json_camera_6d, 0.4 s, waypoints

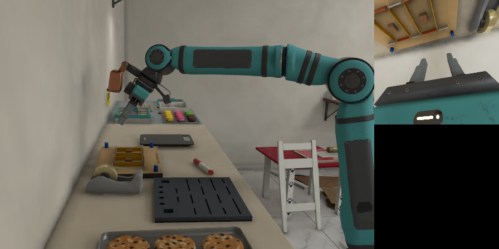R -206 -18 1203, -56 82 11, 11 21 -97, 50. Base. Camera 404, 3 -98 -20
{"arm": {"position": [-0.206, -0.018, 1.203], "rotation": [0.819, 0.536, 0.207, 0.111, 0.205, -0.972], "gripper": 0.050}, "base": [0.000, 0.000, 0.000]}

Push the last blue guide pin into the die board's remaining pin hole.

{"done": true}
